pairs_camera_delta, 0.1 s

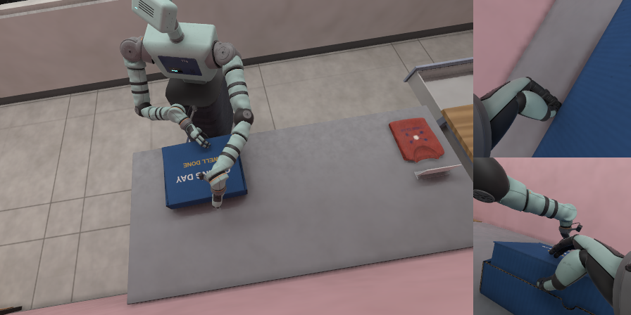R -142 -82 1104, 73 46 50, 15 61 -78, 53, tips 10 9 104, 18 73 105, 4 76 106. L -82 198 1042, 8 16 98, 8 -98 16, 0, tips 12 -36 104, 19 -43 106, 4 -41 105. Base. Camera 1889, -6 -40 -92

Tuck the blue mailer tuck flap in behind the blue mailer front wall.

R: position x=+0 y=-2 z=+10 rotation rx=+2.9 ry=-2.9 rz=+2.7 grip=+1 thumb thumb_x=+2 thumb_y=-2 thumb_z=+0 index index_x=+0 index_y=+1 index_z=+0 middle middle_x=+0 middle_y=-5 middle_z=-1 | L: position x=+0 y=+0 z=+0 thumb thumb_x=+0 thumb_y=-2 thumb_z=-1 index index_x=+0 index_y=+3 index_z=-1 middle middle_x=-1 middle_y=+2 middle_z=-1 | base forward=+0 left=+0 turn_left=+0.0
